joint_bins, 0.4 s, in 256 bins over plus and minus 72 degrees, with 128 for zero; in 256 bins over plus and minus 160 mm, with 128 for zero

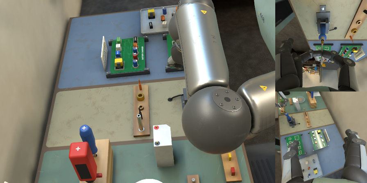R joints 20 99 5 104 -70 47 138, 476 -393 1140, 36 65 -67, 93 -33 17, 126, tips 0 -75 145, 23 74 147, 0 74 147, -23 74 147. L joints 107 33 -88 134 -62 18 8, 336 -18 990, -10 -41 -91, 98 -21 -2, 0, tips 0 11 129, 23 -80 144, 0 -5 131, -23 -80 144. Torso joints 658. Camera 454 727 1692, 4 -70 -72, -99 8 -13

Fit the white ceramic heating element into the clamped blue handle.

128 128 128 128 128 128 128 255 128 128 128 128 128 128 128 128 128 128 128 128 127 129 128 129 129 126 127 0 128 128 128 128 127 127 128 128 128 128 127 127 128
